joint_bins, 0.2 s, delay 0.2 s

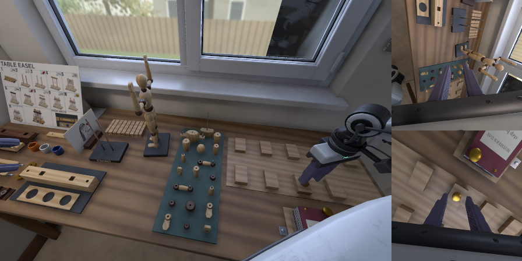R joints 99 110 -115 121 -102 77 -157, 254 -491 69, 0 0 -100, 16 99 0, 44. L joints 111 78 -83 131 104 -68 -52, 416 195 350, 45 -46 -77, 80 -18 57, 30. Torso joints 376. Base. Camera 145 -31 568, 66 -27 -70, -38 -92 0

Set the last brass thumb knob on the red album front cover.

125 125 123 125 126 120 129 75 128 128 128 128 128 128 128 59 128 128 128 128
